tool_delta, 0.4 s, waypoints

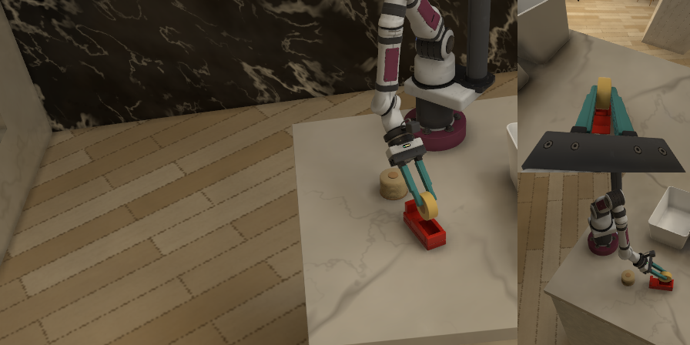R 220 1100 1257, 24 63 -74, -95 0 -32, 23. Camera 1212, -9 61 79, 99 15 0

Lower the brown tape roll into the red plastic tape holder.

R476500522501500500477
